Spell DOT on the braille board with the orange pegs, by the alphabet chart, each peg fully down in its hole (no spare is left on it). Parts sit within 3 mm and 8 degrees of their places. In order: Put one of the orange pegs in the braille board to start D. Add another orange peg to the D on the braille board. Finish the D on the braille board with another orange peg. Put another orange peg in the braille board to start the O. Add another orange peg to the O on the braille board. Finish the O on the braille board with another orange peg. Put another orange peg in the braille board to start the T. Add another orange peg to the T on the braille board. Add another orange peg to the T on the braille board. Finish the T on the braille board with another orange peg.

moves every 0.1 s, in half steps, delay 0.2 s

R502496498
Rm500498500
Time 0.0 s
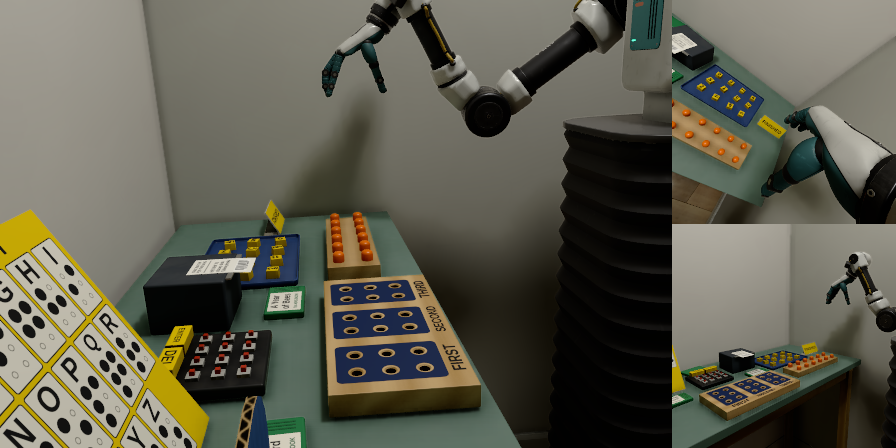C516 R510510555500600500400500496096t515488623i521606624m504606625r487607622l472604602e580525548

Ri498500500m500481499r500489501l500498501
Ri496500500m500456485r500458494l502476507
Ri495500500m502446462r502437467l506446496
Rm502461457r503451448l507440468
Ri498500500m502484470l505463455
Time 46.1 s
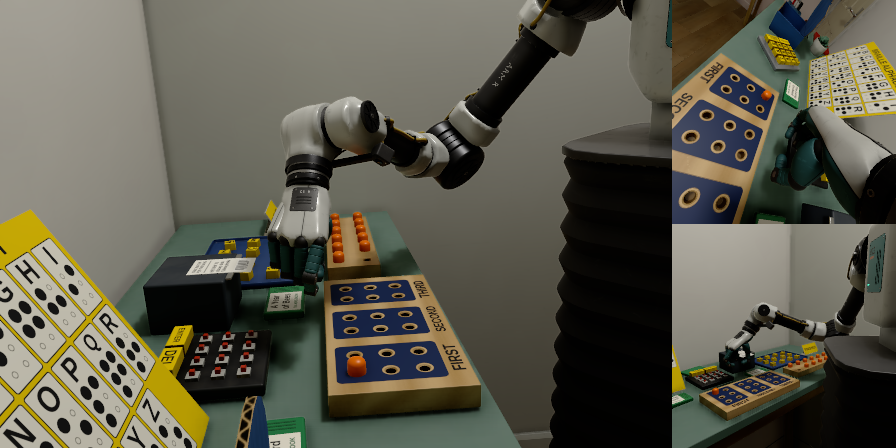C516 R488569419496600500487500401016t517525606i517568607m506544574r490540566l479539559e549537495

R497498510
hold
hold
B499500499
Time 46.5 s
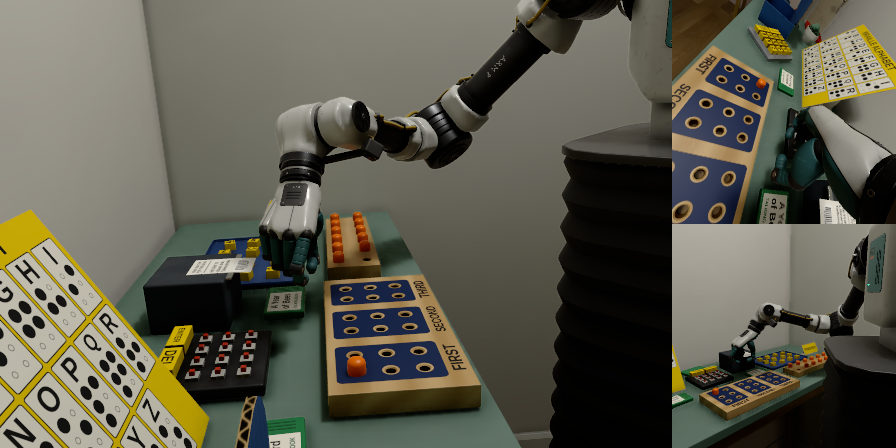C516 R486569426499600500480500402016t517525606i517568607m506544574r490540566l479539559e547531504

B491501492
R502496500 B477504479
B461506465
B450508456
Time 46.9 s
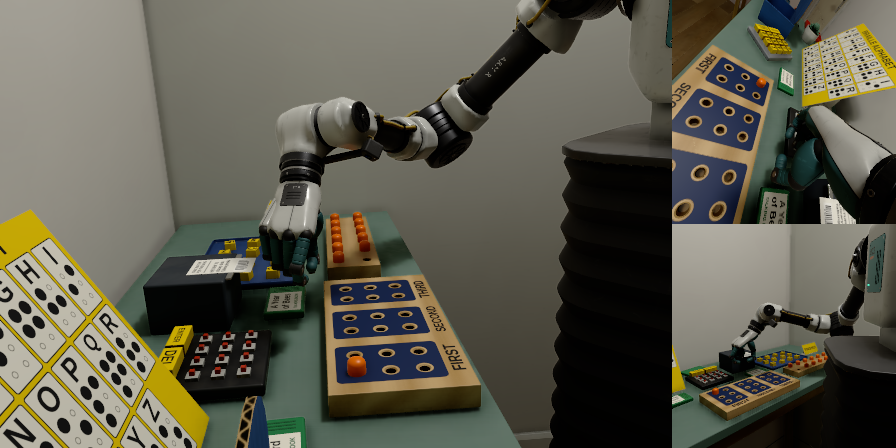C516 R486570427500600500479500402016t517525606i517568607m506544574r490540566l479539559e548531505

B446509452
R504496502500502500500 B449509455
B459507463
B474505476
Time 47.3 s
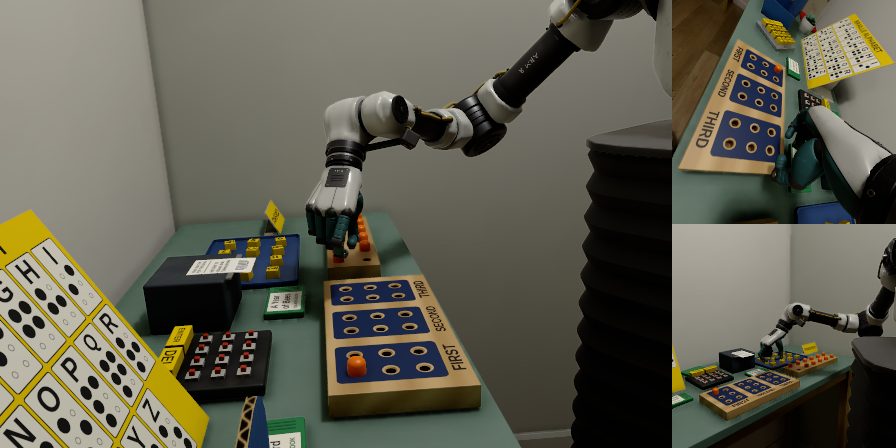C516 R504569455499600500468500405016t517525606i517568607m506544574r490540566l479539559e573529525

hold
hold
hold
hold
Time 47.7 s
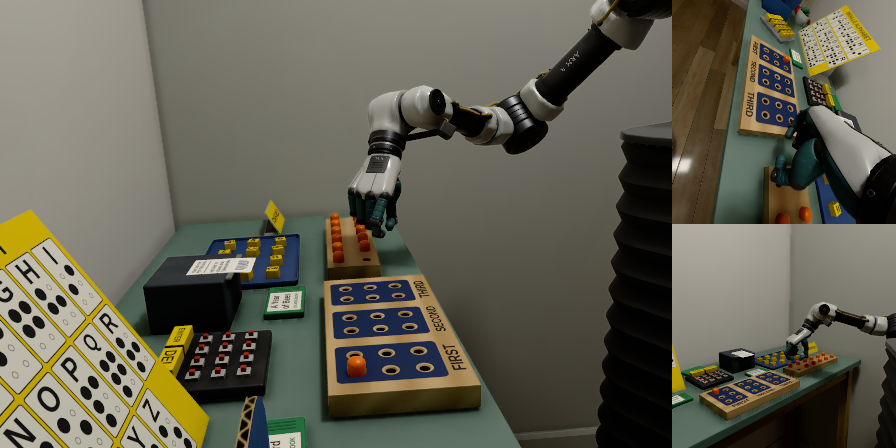C516 R517568471499600500460500408016t517525606i517568607m506544574r490540566l479539559e590532532

hold
R512492503
hold
hold
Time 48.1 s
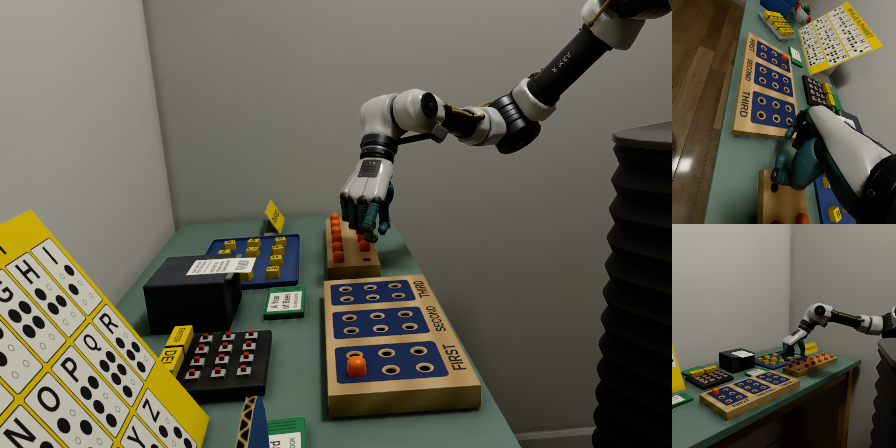C516 R514569469500600500460500408016t517525606i517568607m506544574r490540566l479539559e590531533

hold
hold
R493498509500502500500
R486496521
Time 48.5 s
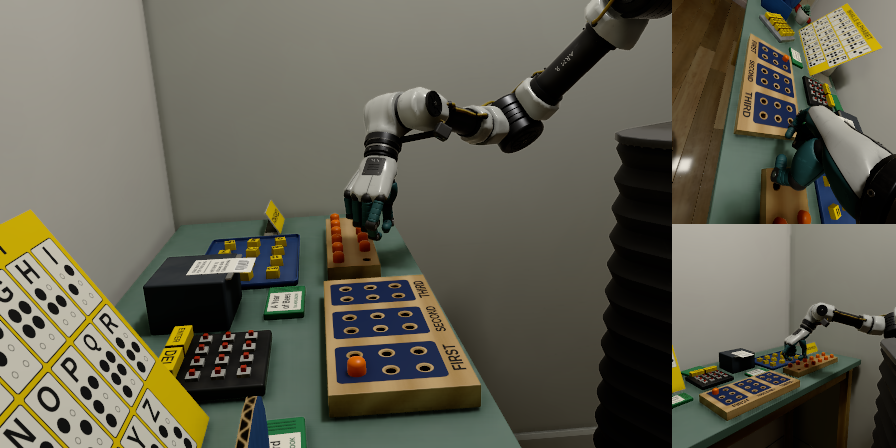C516 R515569470500600500460500408016t517525606i517568607m506544574r490540566l479539559e590530534

R472496545500504500500
R455498564500504500500
R441502583500506500500
R435506590500506500500
